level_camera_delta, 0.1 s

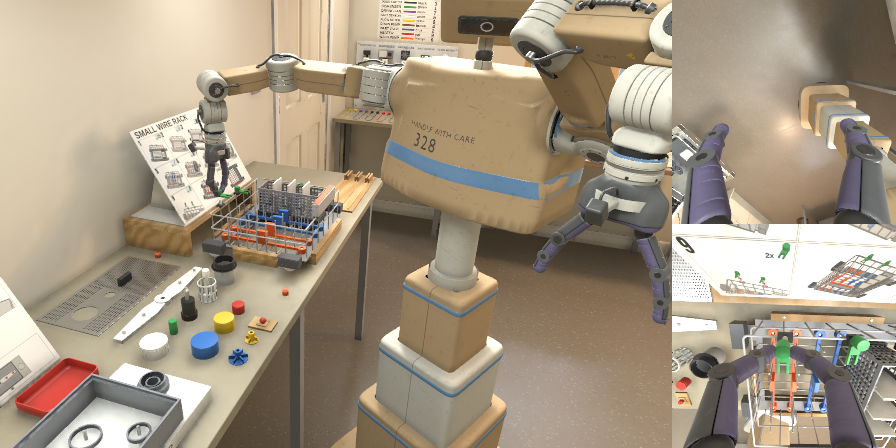R -331 547 1354, 0 100 0, 30 0 95, 12, tips 0 -16 145, 0 13 146. L 344 327 524, 0 100 0, -68 0 73, 126, tips 0 75 146, 0 -74 147. Base. Camera 725, 1 43 90, 100 -3 0

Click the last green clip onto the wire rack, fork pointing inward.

R501509501500500500488t500509496i500486494 L500500500500500500500 B500500500
